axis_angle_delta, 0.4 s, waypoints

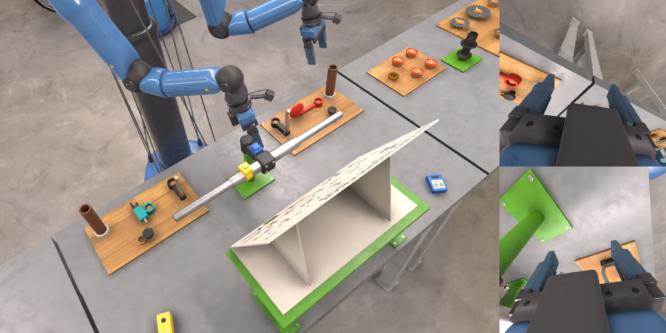R 520 74 95, 16 16 -97, -94 33 -10, 94. L 344 507 94, 17 13 -98, -41 91 5, 94. Base. Camera 1191 -371 973, -52 33 -79, 60 80 -6

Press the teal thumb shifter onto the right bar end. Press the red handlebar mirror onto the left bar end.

right position: 0.0 0.0 -2.9; rotation: -0.64 0.76 0.08 0.1
left position: 0.0 0.0 -2.9
base: 0.0 0.0 0.0
